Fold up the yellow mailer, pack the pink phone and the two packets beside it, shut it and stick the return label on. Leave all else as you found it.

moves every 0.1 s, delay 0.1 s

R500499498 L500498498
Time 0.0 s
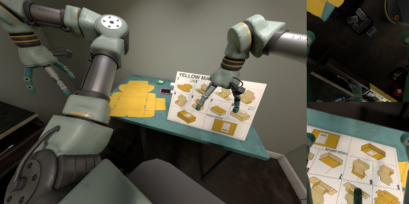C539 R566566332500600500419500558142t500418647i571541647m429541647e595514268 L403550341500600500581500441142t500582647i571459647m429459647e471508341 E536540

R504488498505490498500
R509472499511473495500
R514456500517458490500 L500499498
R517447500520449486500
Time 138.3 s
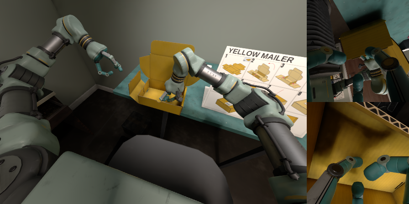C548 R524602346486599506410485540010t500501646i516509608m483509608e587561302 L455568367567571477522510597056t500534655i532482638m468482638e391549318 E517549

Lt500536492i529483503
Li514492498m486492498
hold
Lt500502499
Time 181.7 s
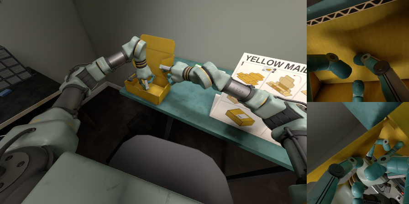C548 R518571372446538575434537434011t500503646i516510609m484510608e607564291 L492602372514599496405515529010t500500645i516490608m483490608e427562337 E517549

R507499465498500499500t500497501
R518499452495500497500e528490480 L498509500
R529498449492501495500t500497501e535480475 Lt500521509
R532497450487502494500e534469476
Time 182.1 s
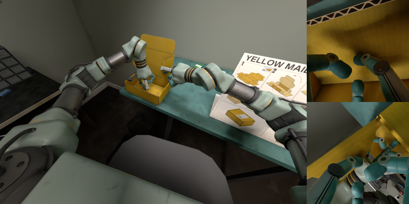C548 R520571365447540575434536434010t500501646i516510609m484510608e610564288 L492602372514599496405515529010t500500645i516490608m484490608e427562337 E517549

R526497450481505495500
R510498452473511499500t500501500 Lt500520509
R493498454468518503500t500501500
R481498457465525506500
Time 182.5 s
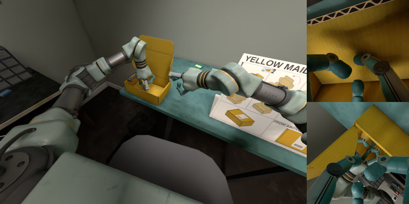C548 R528571350452554569433528432010t500499647i516510609m484510608e619555282 L492602372514599496405514529009t500500645i516490608m484490608e427562337 E517549

R476498460466528506500
R481498471475522504500
Lt500520509
R496499493 Lt500520509
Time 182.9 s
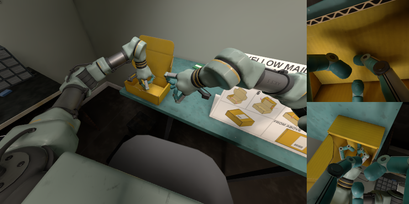C548 R523572336465574557415500447009t500500647i516510609m484510608e610544290 L492603372514599496405514529010t500499645i516490608m484490608e427562337 E517549

hold
hold
R499499500500500499500
hold
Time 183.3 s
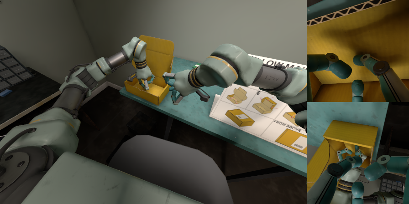C548 R522572335467577555413498451009t500500647i516510609m484510608e608543292 L492603372514599496405514529010t500499645i516490608m484490608e427562337 E517549

Lt500520510
hold
R492506495497507503500 L499503500
R477518487492519508500e474506517 L501494499
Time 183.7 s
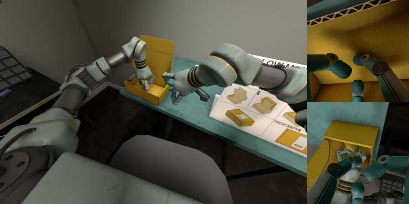C548 R522571335468577555413498451009t500500647i516510609m484510608e608542292 L492602372514599496405514529010t500499646i516490608m484490608e427562337 E517549

R463532482487531512500e453512528 L494482496499509501500t500521509
R453541485485537513500e441518533 L479471491497524500500t500522508
R452546496485538512500e436526530 L462468485496532499500
R455550509487535509500e438531525 L452472481497527498500t500494498
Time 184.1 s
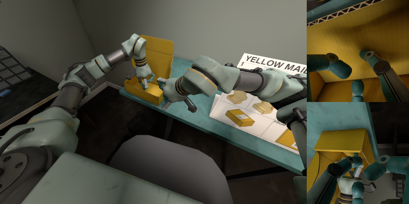C548 R513580330474580554404485476009t500500647i516510609m484510608e597545298 L490599370512599494408514536020t500517654i516490608m484491608e426558336 E517549

R467543516490528507500 L455482479498516499500t500484494
R482529517 L466491481499507500500t500483493
R496513515498508502500 L480495485t500490495
R504503513 L492496491t500494496
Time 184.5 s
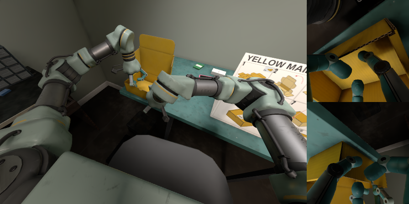C548 R502593334484585550404476511009t500500647i516510609m484510608e581553304 L477591365512599488419517557013t500506650i516490608m484491608e415552333 E517549

R505501510
hold
Lt500499500
hold
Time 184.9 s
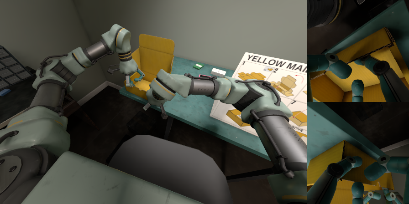C548 R503594338485585551404475513009t500500647i516510609m484510608e580554304 L474590363512599488420517557009t500500646i516490608m484491608e412551331 E517549

hold
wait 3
R501498498
R501498497
hold
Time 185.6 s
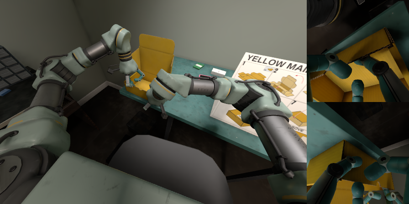C548 R503594338485585551404475513009t500500647i516510609m484510608e581554304 L474591363512599487420517557009t500500647i516490608m484491608e412551331 E517549

hold
hold
R504499499500499500500 L502499497500499500500
R506499500500497500500 L503499496500497500500
R510499501500495500500 L505499495500495500500
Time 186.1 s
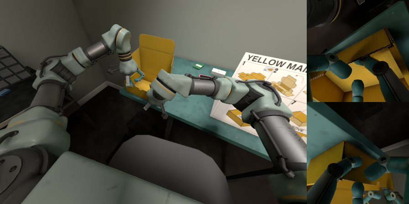C548 R503594338485585551404475512009t500500647i516510609m484510608e581554304 L475591362512599487419517557009t500500647i516490608m484491608e412551331 E517549

R512499502500493500500 L507498494500493500500
R515499502500492500500 L508498494500492500500
R516499503500491500500 L509499493500491500500
R517499503500491500500 L509499493500491500500
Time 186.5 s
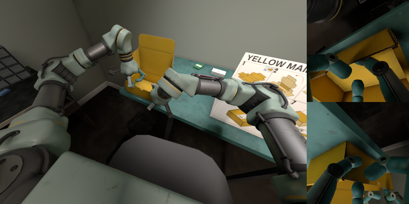C548 R507594338481585549403475505009t500500647i516510609m484510608e586555303 L476591361513599488415517551009t500500647i516490608m484491608e412552332 E517549

R517498504500490500500 L509499492500491500500
R516498503500491500500 L509498493500491500500
R515498503500492500500 L508498493500491500500
R513499503500493501500 L508499494500492500500
